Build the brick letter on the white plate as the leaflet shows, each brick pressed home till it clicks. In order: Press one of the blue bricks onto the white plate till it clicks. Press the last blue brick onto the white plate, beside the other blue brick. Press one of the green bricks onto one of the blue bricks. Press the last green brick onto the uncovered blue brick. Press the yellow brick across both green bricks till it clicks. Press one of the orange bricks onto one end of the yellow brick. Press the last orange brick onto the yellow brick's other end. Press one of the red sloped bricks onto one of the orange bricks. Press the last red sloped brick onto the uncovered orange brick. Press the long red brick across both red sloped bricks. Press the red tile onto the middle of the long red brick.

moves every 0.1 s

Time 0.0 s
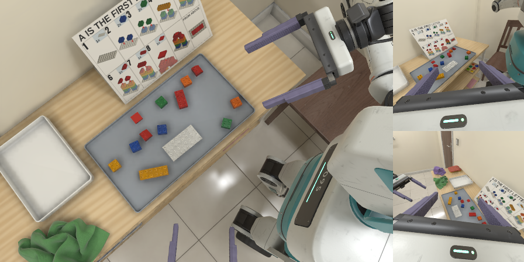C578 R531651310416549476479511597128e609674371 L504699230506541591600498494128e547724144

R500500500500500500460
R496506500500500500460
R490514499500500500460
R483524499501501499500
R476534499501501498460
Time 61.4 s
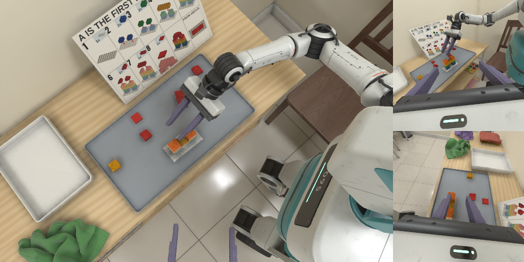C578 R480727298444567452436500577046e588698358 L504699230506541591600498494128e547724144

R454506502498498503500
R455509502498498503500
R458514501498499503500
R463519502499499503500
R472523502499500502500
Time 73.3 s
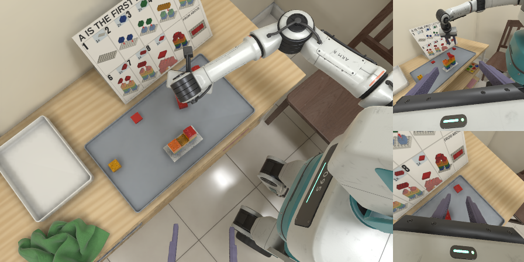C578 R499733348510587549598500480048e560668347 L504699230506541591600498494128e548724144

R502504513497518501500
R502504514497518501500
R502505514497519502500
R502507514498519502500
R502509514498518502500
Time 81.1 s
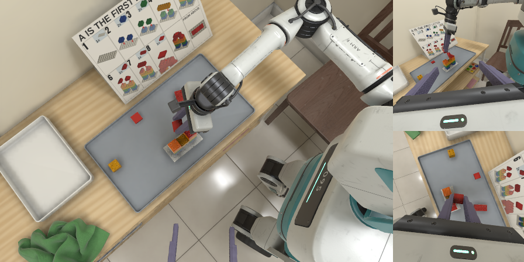C578 R485722301462592491477500597030e568663355 L504699230506541591600498494128e547724144

R495495482500481501500
R495498480500481501500
R495501480500481500500
R496508484500482500500
R497515488500484500500
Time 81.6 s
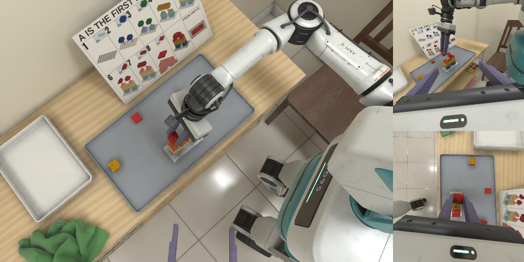C578 R483722291467592478444500583030e564665351 L504699230506541591600498494128e547724144

R499516494500490500500
R500511498
R501506500500499500500
hold
hold
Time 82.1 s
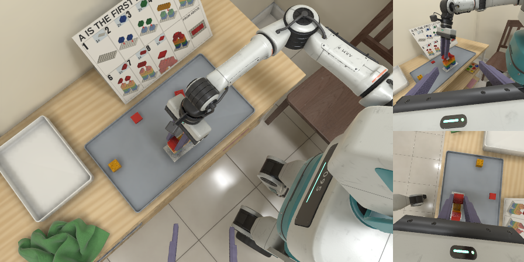C578 R482727289470592475437500577030e563668351 L504699230506541591600498494128e547724144

hold
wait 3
R499505500
R498509500
R499510500
R500508500
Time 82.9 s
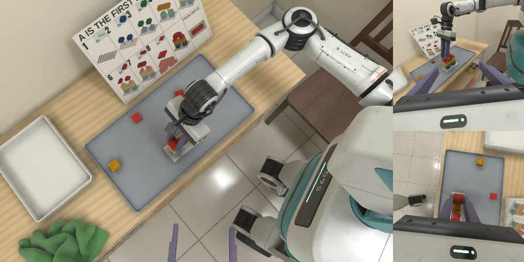C578 R482730289470592475437500577030e563669350 L504699230506541591600498494128e547724144

R500507501
R500505501500501500500
R500504500
R500504500
R500507500
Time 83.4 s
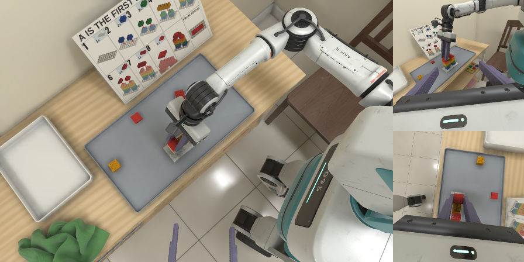C578 R482732289469592475437500578030e563670350 L504698230506541591600498494128e547724144

R500510500501500499500
R500512500
R500514500
hold
hold
R500505500
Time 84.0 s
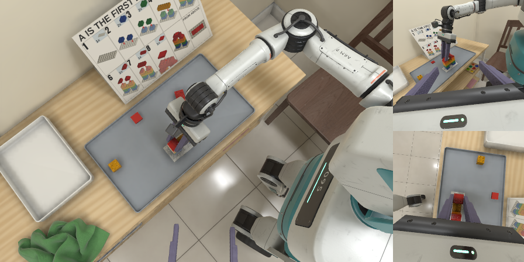C578 R482733289469592476437500578030e563671350 L504699230506541591600498494128e548724144

R500501500500500500500
R500500500
R500500500500500500515
hold
hold
hold
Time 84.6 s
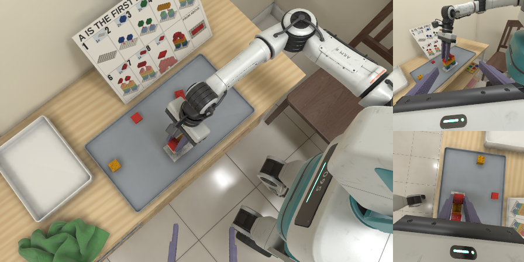C578 R482733289469592476437500578030e563671350 L504699230506541591600498494128e547724144

hold
hold
hold
hold
R500493500
R500486500
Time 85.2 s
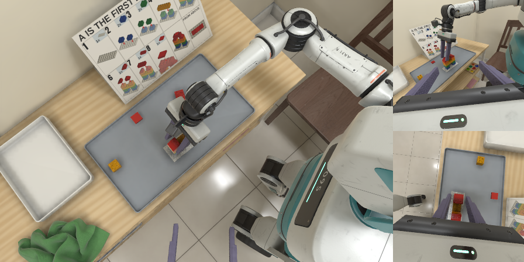C578 R482731289469592476437500578045e563670350 L504699230506541591600498494128e547724144

R500484500
R501487500500500500460
R500491499500499500460
R498495499500499500460
R498499499
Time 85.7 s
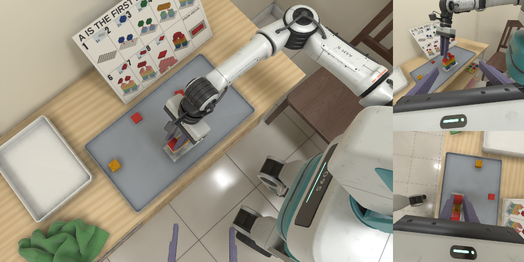C578 R482726289469592475437500577027e563667350 L504699230506541591600498494128e547724144

R500503499500500499473
R500506500
R500507500
R500506500
R500505500
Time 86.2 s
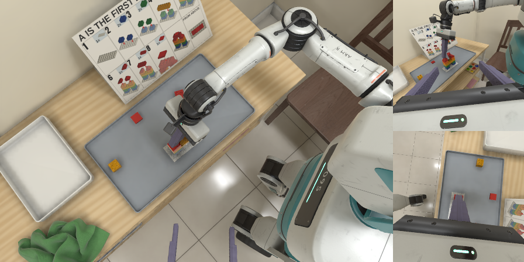C578 R482728289470592475437500577000e562669350 L504699230506541591600498494128e547724144

R500504500
R500503500
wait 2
R500509500501500499500
R500516500502500498500
R501517500
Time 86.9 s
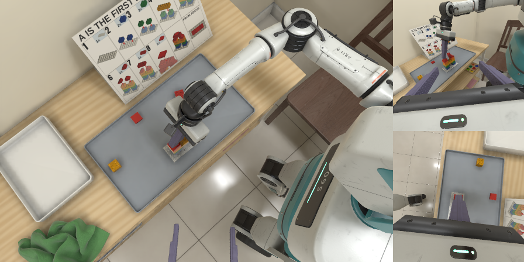C578 R481729289470592476437499577000e562669349 L505698230506541591600498494128e548724144

hold
R501517500
hold
R501516500
R501510500499500499500
R501502500499500500500
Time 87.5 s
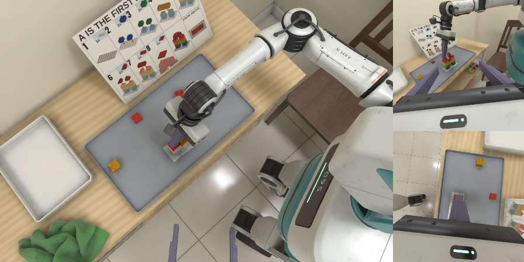C578 R481729289470592476437500578000e562669349 L504699230506541591600498494128e548724144

R501495500499500500500
R500489500
R500489500
hold
hold
hold
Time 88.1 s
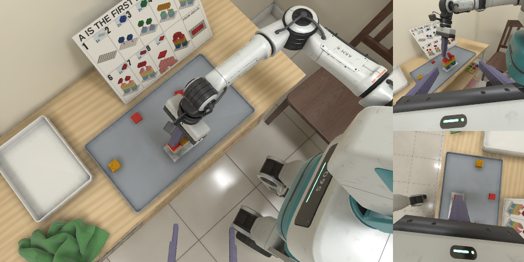C578 R482726289470592475437500578000e562668350 L504699230506541591600498494128e547724144

R500499509499501502540
R501499520498503504540
R502499532497505505540e526501522
R502498539496507507540
R503497544495509510540
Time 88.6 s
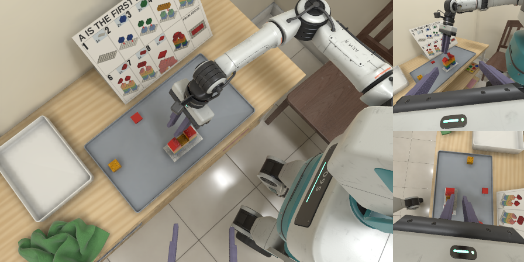C578 R482725302461588474443499582036e573669358 L504699230506541591600498494128e547724144

R503498547494510511540
R503502548494510511526
R502508545494510512500
R502517540494510511500
R502525534495509510500
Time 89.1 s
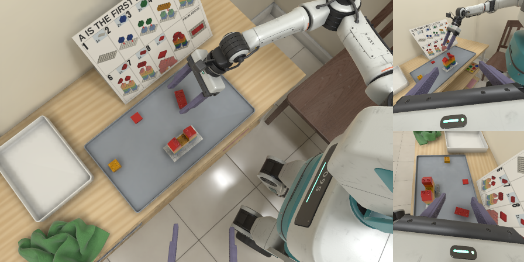C578 R484728326438574474460498592080e596676369 L504699230506541591600498494128e547724144

R501529523496508509500
R501530513496506507500
R501526506497505505500
R500522503499503503500
R500516501499502502500
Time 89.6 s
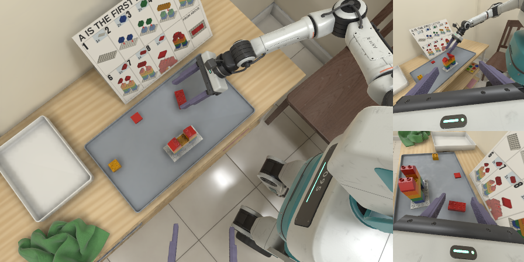C578 R484743333427565477470500595080e605685368 L504699230506541591600498494128e547724144

R500511500
R500505500
hold
hold
R500506500
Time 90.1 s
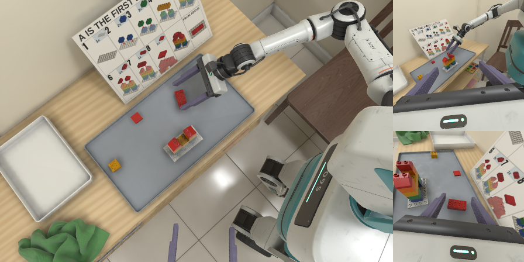C578 R484746334427564477471500596080e605687368 L504699230506541591600498494128e547724144

R500512500
R500514500e498502499
R500513500
R500509500
R500506500
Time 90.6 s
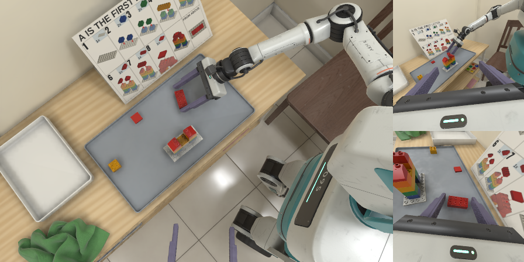C578 R484752333427564477471500596080e604688367 L504699230506541591600498494128e547724144

hold
R500501500
R500500500500500500460
R500500500500500500460
R500500500500500500460
R500500500500500500460
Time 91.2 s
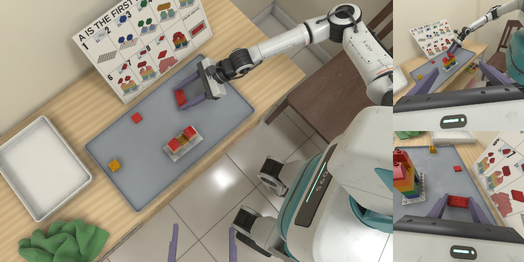C578 R484752334427564477471500596063e604689367 L504699230506541591600498494128e547724144

R500500500500500500490
R500500500500500500490
R500500500500500500490
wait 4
R500490500
R501479498500501500500
R502469493500502500500
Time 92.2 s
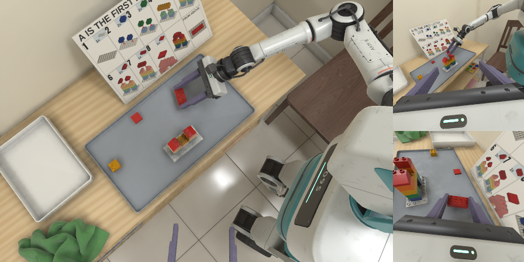C578 R485747333426564478472500596062e604687368 L504699230506541591600498494128e547724144

R503463485500504500500
R505462476500507499500
R506464470500510500500
R505467468500514500500
R504470469500516500500e472505492
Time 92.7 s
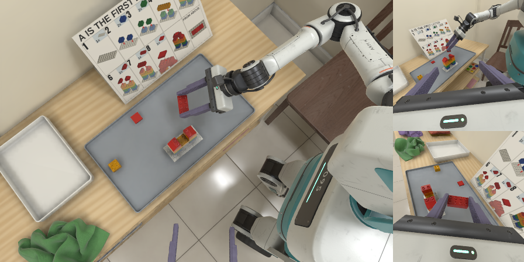C578 R487727318424565492490500600062e602687367 L504699230506541591600498494128e547724144

R503475473500517500500
R503480477500518500500
R501485481500518500500
R500490484500518500500
R500494487500518500500
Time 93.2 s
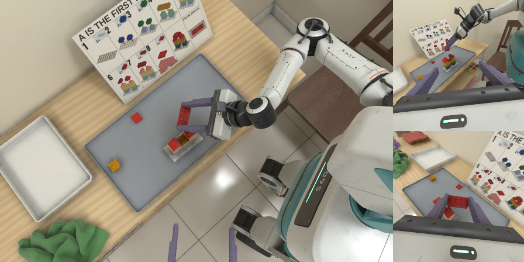C578 R488718307425564518523500597062e581691358 L504699230506541591600498494128e547724144

R499496490500518500500e462497475
R499498492500518500500e464488477
R498498493500518500500e466486476
R498499493500517499500e468486474
R498499492500517499500e470485473
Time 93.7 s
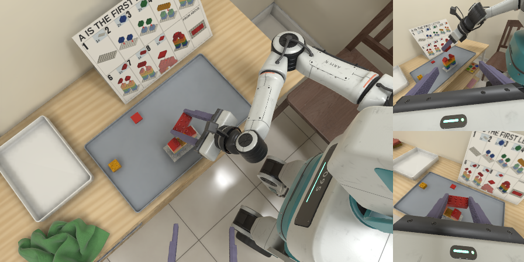C578 R487716303436564542554500584062e562686344 L504699230506541591600498494128e547724144

R499499491500518500500e473487472
R500501489500517500500e475487469
R500505487500516500500e477482470
R500509487500514500500e479476471
R500509492499509500500e488483483
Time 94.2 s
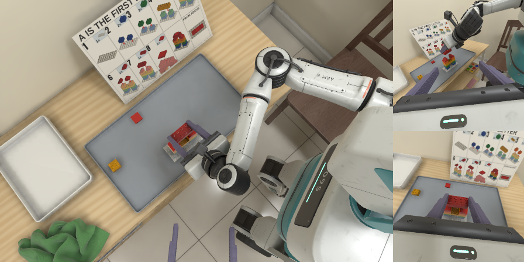C578 R487719296451564559577500564062e548677328 L504699230506541591600498494128e547724144

R500507498499503500500e496491495
R500505501e499493500
R500503500e499493500
Re499493500
R500501500e499493500
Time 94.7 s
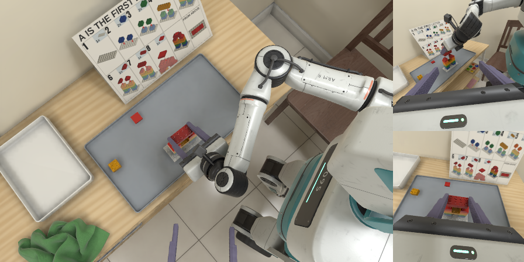C578 R487721296451564559577500563062e547672326 L504699230506541591600498494128e547724144

Re499491500
hold
hold
hold
R500505500e499498498
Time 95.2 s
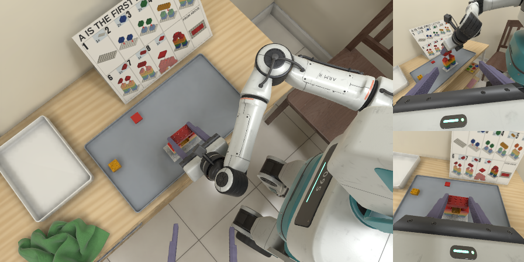C578 R487721296451564559577500563062e546670326 L504699230506541591600498494128e547724144

R500510500e498496496
R500510499e498496496
R500508499e499494499
R500506500e499494499
R500504500e499496498
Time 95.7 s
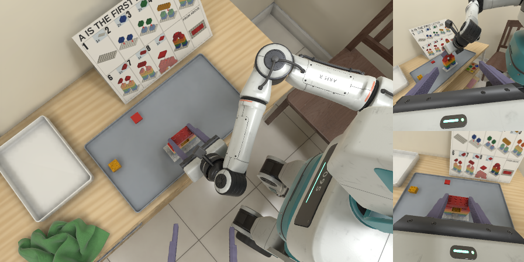C578 R487726296451564559577500563062e546667325 L504699230506541591600498494128e547724144

R500503500e499495498
R500504500499500499500e499494498
R500505500e499495498
R500507500e498494496
R500509500499500499500e499496498
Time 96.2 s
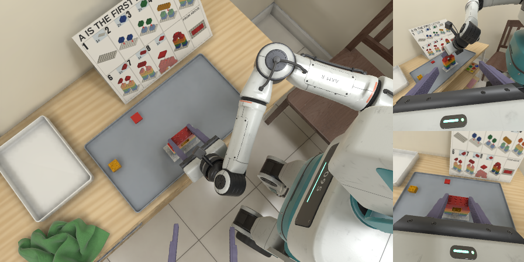C578 R487727296451564559577500563062e545664324 L504699230506541591600498494128e548724144

R500508500e499497499
Re500499499
hold
hold
hold
R500504500499500499500e500498500
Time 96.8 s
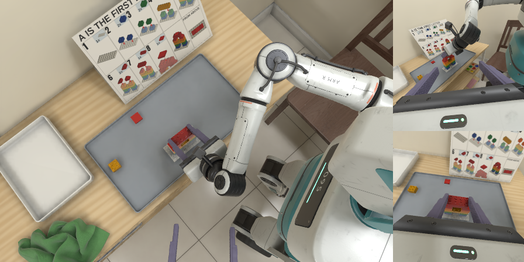C578 R487727296451564559578500563062e545662323 L504699230506541591600498494128e547724144

R500501500e499493497
R500500500500500500500e499489496
R500500500500500500516e499491496
hold
hold
